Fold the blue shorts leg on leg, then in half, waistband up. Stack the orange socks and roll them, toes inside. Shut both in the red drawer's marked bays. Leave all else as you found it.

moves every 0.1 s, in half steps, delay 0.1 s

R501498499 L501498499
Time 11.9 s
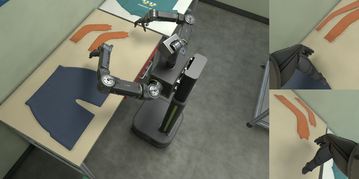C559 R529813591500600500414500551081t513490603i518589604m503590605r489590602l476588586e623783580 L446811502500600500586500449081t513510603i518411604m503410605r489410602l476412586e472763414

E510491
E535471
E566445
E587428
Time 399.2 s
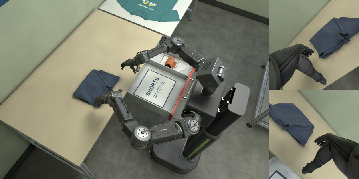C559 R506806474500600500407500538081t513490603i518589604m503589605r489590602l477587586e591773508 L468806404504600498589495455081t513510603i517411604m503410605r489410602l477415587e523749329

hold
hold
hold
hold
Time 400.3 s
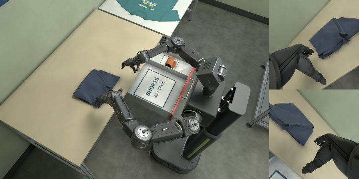C559 R506806474500600500407500538081t513490603i518589604m503589605r489590602l477587586e591773507 L468806405504600498589495455081t513510603i517411604m503410605r489410602l477415587e523750329

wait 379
R495500498 L499500503500502500500
R485504496499498498500e486490489 L494504510
R470510493496496497500e477482480 L487510518501506497500e495504516
R456516488496494496500e468478471 L479518526502508495500e486512534
R447522488493494495500 L476524528502510495500
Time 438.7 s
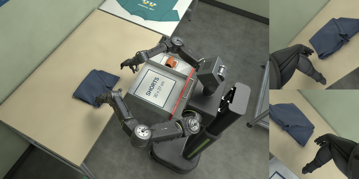C559 R504807474501600500407501537081t513490603i518589604m503589605r489590602l477587586e589772506 L467807405505600498589495454081t513510603i517411604m503410605r489410602l477415587e522750330

R445526487493494495500 L475530530502510495500
R448532486493494495500e459506458 L477532530502510495500
R453534486494494496500 L480534528502510495500
R460538487494494496500 L484536526502512495500
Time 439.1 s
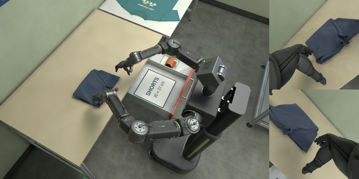C559 R494812471506600495406507533081t513490603i518589604m503589605r489590602l477587586e582771499 L462812411509600498585491448081t513510603i517411604m503410605r489410602l477415587e519753337

R465542488496494496500 L487538524502510495500
R470546488496496496500 L491542522
R474550488498498496500 L492546520499502498500
R481552489498498496500 L496548518496502497500
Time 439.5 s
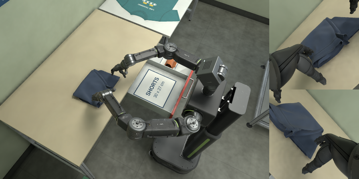C559 R487818469509599492405511530081t513490603i518589604m503589605r489590602l477587586e577774492 L460818415512599498582489443081t513510603i517411604m503410605r489410602l477415587e517758343

R486554489 L496548515
R490544494499500498500 L499538512
R496532496 L502528508
L503514505500500500500
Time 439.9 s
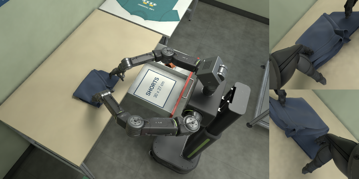C559 R483828467512599491405514529081t513490603i518589604m503589605r489590602l477587586e573778487 L458828418514599496581486443081t513510603i517411604m503410605r489410602l477415587e516763348

R502506499500500500500
R503500501
hold
hold
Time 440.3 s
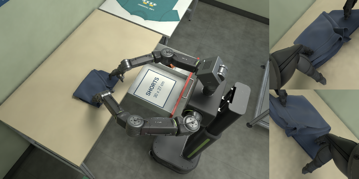C559 R483830467512599491405514529081t513490603i518589604m503589605r489590602l477587586e573780485 L458830419514599496581486443081t513510603i517411604m503411605r489410602l477415587e516764349

hold
hold
R505498502
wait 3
Lm500499499
